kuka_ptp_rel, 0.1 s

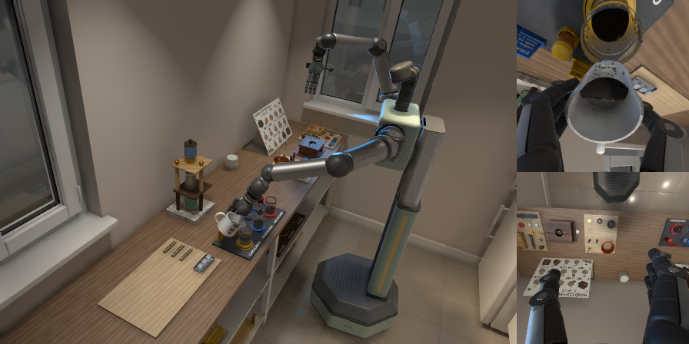R joints 156 12 -142 80 -84 66 40, 525 -193 562, 0 0 -100, 0 100 0, 126, tips 0 -75 145, 23 74 147, 0 74 147, -23 74 147. L joints 95 64 -119 67 -43 -3 30, 656 622 137, 44 19 -88, -40 92 0, 80, tips 0 51 145, 23 -42 146, 0 -47 147, -23 -40 147. Torso joints 793. Base. Camera 192 1832 1198, 24 -82 -52, -94 -33 9

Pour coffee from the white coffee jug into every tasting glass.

L: GRIP(65.2)
